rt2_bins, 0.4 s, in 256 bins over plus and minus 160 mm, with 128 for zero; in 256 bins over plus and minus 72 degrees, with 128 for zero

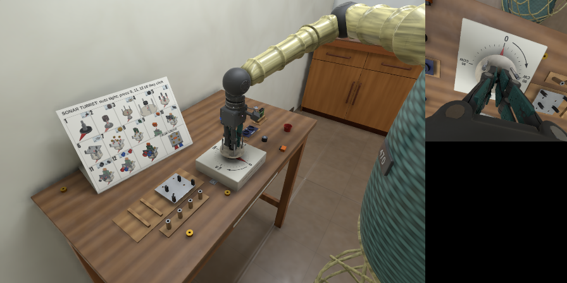R 536 -339 114, 1 0 -100, 28 96 1, 10. Base. Camera 334 357 648, 30 -75 -59, -93 -37 0

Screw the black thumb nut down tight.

0 128 128 125 128 128 160 233 128 128 128
